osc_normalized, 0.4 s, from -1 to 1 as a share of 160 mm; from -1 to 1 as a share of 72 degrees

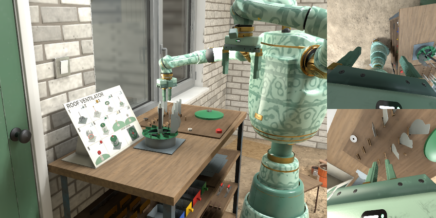R 413 -524 150, -1 -1 -100, -98 -20 1, 22. L 422 260 433, 0 0 -100, 43 -90 0, 110. Base. Camera 1010 1202 621, -30 -91 -28, -95 32 0

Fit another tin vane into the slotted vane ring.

[-0.116, -0.021, -0.009, 0.000, 0.000, 0.000, 0.60, 0.000, 0.000, 0.000, 0.000, 0.000, 0.000, -1.00, 0.000, 0.000, 0.000]
